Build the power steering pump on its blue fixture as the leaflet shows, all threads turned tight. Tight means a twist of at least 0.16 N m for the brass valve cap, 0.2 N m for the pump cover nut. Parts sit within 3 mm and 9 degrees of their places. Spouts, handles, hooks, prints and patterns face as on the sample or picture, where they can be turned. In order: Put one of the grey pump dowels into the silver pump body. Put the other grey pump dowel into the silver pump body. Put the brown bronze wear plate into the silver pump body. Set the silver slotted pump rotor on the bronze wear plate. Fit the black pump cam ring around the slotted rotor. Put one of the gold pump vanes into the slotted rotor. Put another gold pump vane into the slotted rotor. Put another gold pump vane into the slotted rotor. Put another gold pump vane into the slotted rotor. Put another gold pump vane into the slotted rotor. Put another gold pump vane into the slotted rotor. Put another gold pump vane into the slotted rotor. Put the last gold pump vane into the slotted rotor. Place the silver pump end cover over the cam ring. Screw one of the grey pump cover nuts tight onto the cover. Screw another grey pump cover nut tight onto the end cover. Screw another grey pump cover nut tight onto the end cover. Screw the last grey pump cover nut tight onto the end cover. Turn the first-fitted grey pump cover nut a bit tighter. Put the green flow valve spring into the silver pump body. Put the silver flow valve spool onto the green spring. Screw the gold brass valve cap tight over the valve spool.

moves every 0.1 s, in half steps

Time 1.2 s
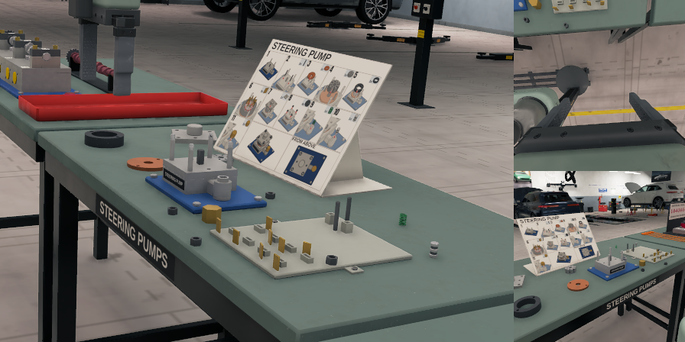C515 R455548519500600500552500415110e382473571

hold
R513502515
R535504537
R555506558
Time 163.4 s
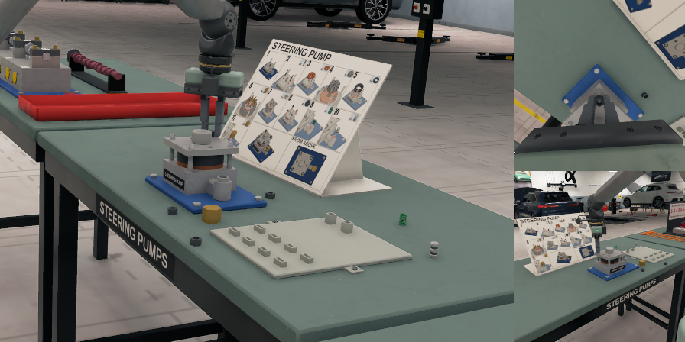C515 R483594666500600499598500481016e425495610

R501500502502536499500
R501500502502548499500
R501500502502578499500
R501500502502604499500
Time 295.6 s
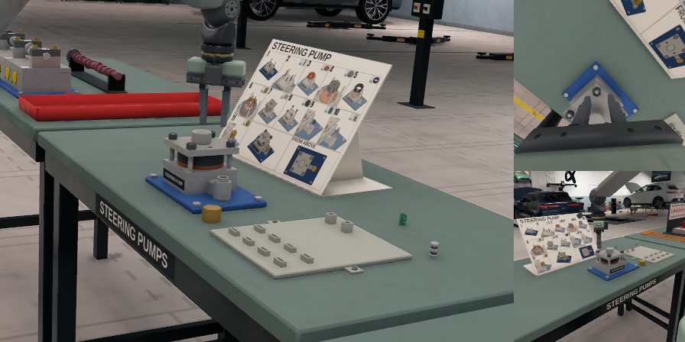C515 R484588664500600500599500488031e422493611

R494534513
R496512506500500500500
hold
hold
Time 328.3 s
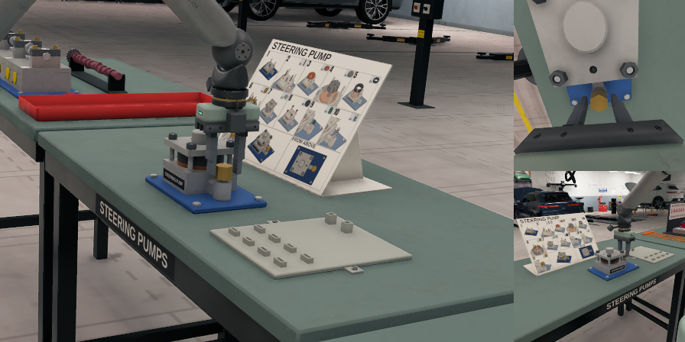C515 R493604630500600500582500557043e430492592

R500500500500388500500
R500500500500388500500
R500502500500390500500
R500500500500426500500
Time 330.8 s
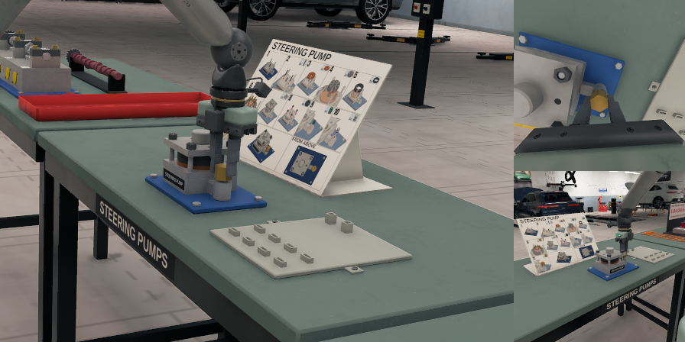C515 R492604630500600500577500436029e425491602

R504500499500614500500
R504500499500614500500
R504500499500612500500
R504500499500612500500
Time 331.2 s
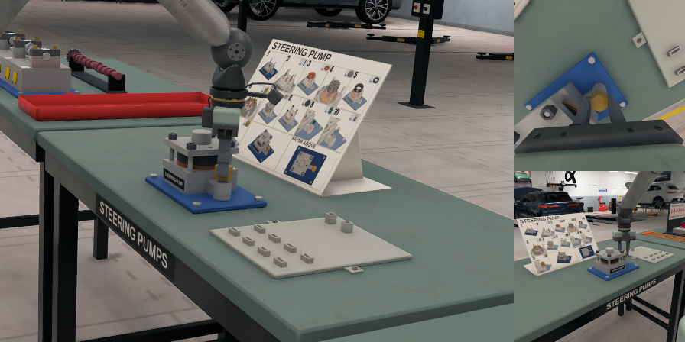C515 R492604631500600500490500401029e422492609

R504500499500612500500
R504500499500614500500
R503500497500614500500
R503500497500612500500
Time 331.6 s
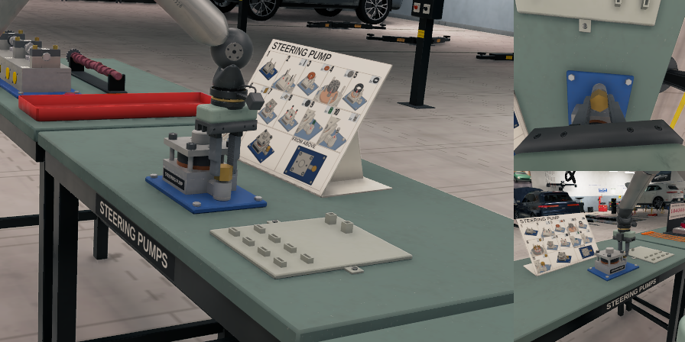C515 R492604631500600500417500444029e419493616

R503500497500612500500
R503500497500612500500
R503500495500612500500
R501500496500610500500
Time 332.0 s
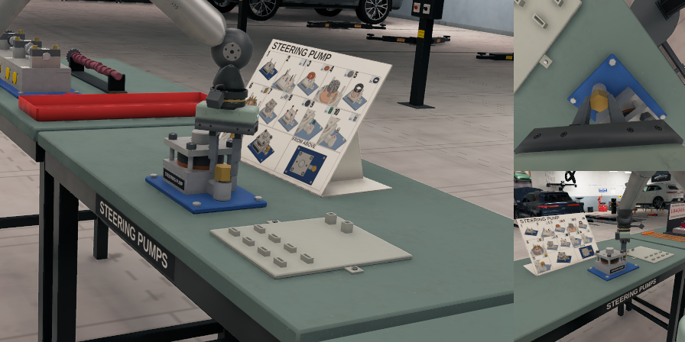C515 R492604631500600500401500516029e417496623

R501500496500574500500
R501500496500528500500
hold
hold
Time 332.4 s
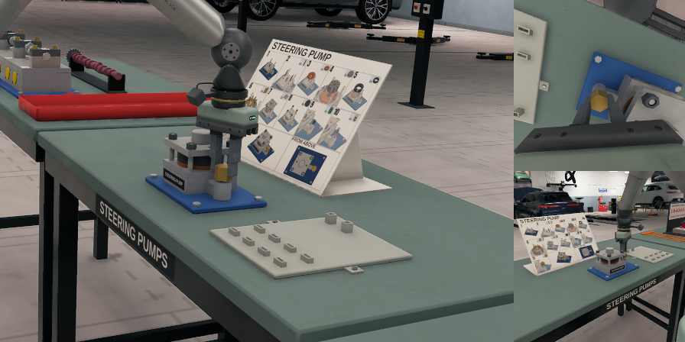C515 R492604631500600501418500557029e416497626

R501500496500500500514
hold
hold
hold
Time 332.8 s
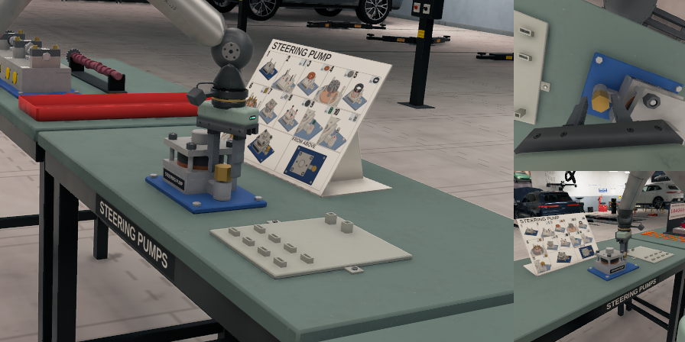C515 R493604630500600501418500558043e416497626

R500502500500480500500
R500502500500436500500
R500500500500402500500
R500498500500388500500
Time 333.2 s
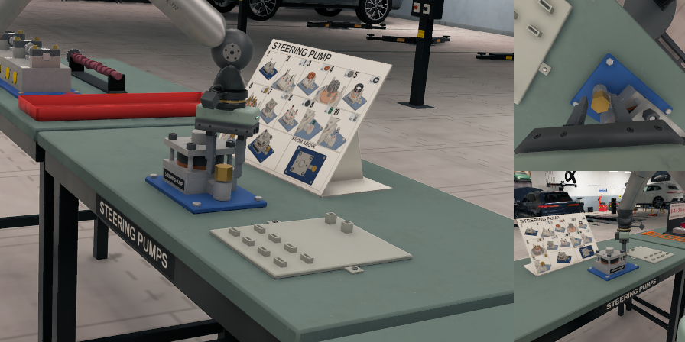C515 R493604630500600501402500518043e417496622

R500500500500388500500
R500500500499388498500
R500500500499388498500
R500500500500388500500
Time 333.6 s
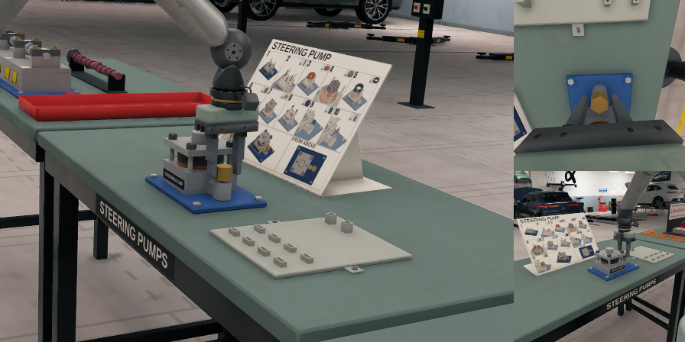C515 R492604630501600500417501445043e420493614

R500500500500386500500
R500500500500388500500
R500500500498388501500
R500500500498386501500
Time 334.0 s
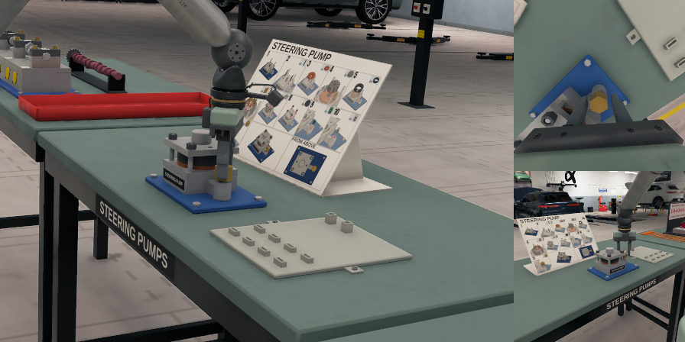C515 R493604630500600500500500400043e423492607

R498500501500388500500
R500500500500388500500
R500500500500388500500e509500478
R500500500500388500500
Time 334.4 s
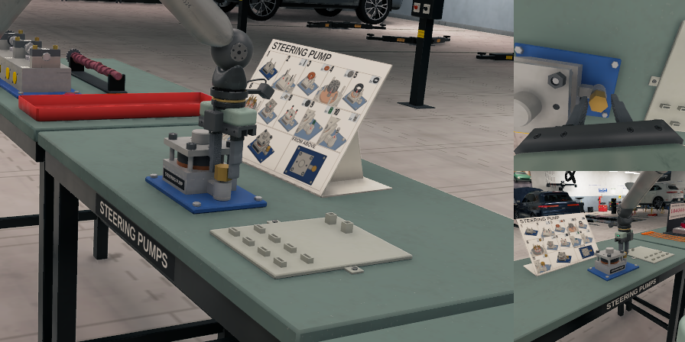C515 R493604630500600500569500428043e426491601

R500500500500388500500
R500500500500388500500
R500500500500388500500
R500500500500388500500
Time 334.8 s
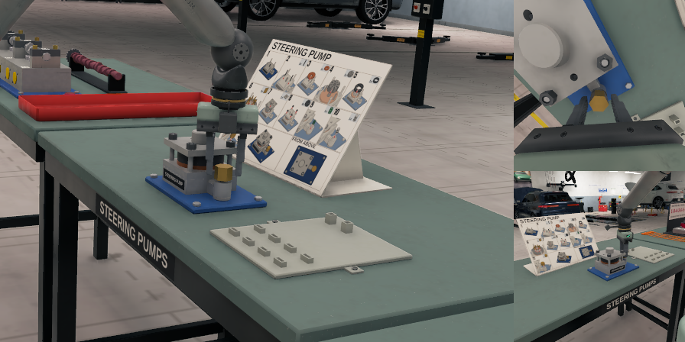C515 R492604631500600500600500507043e429492595

R500500500500388500500
R500500500500388500500
R500500500500388500500
R500500500500388500500
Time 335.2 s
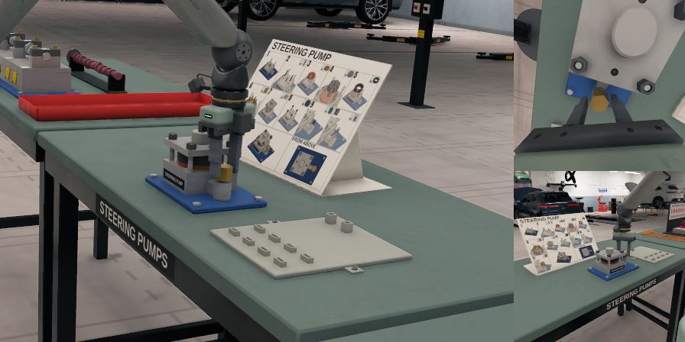C515 R492604631500600500550500586043e432493588

R500500500500404500500
R500500500500450500500
R500500500500488500460
R500500500500498500460
